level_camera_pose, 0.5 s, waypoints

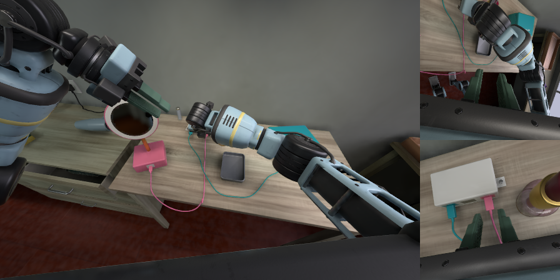R -22 468 482, 7 86 50, 99 1 -16, 28. L -117 189 275, 60 79 15, 80 -57 -17, 26. Base. Head -5 47. Camera 536, 0 73 68, 100 0 0
R495617371507586550599501484028 L471547319560579515580443483026 B500500500 E500500

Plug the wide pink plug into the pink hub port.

R508599348503586551599505486028
